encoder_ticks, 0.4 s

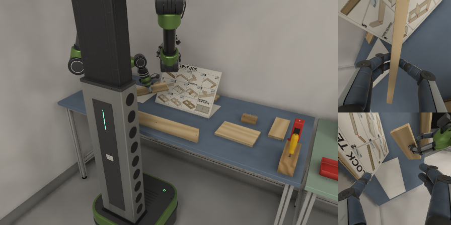R joints -30 20 106 -9 -104 -140, 483 44 333, -29 19 -94, -93 16 32, 104, tips 0 -61 145, 12 60 147, -12 60 146. L joints -48 -26 121 3 -82 77, 327 59 166, 65 16 -75, -60 -50 -62, 8, tips 0 13 144, 12 -11 146, -12 -12 146. Torso joints 757. Base. Camera -994 -841 905, 75 43 -50, 50 -87 -1
1704,2272,3249,1945,860,453,104,0,-61,145,12,60,147,-12,60,146,1496,1756,3420,2081,1115,2929,8,0,13,144,12,-11,146,-12,-12,146,757,0,0,2048

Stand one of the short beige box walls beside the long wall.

1705,2271,3249,1948,861,453,105,0,-61,145,12,60,147,-12,60,146,1681,1730,3424,2250,1119,3023,0,0,-21,121,12,21,126,-12,21,127,757,0,0,2048
